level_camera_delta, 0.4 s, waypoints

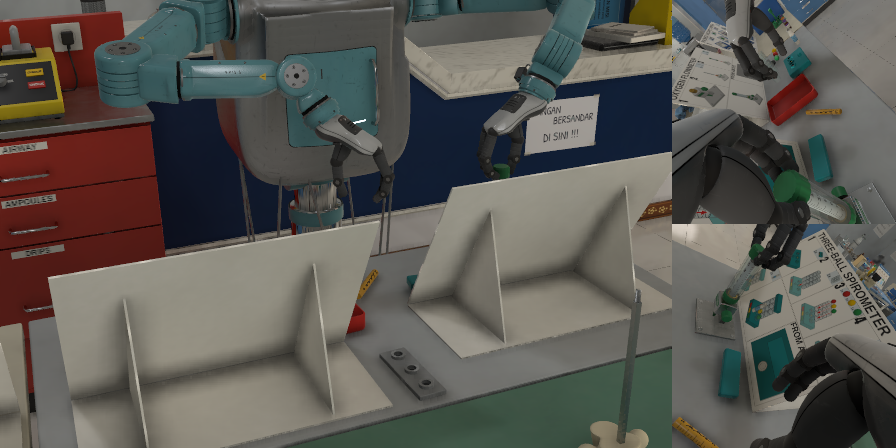R 28 496 1356, 0 100 0, 94 0 -35, 48, tips 15 15 124, 24 78 126, 7 78 125. L 281 487 1428, 0 100 0, 84 0 54, 25, tips 14 -28 124, 23 -67 125, 7 -67 125. Base. Camera 684, -1 38 93, 100 3 0

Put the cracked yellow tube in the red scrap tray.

R500500499500500500501t500500500i500501500m500500500 L499500499499595500485t502487497i499506499m499505499 B500500500
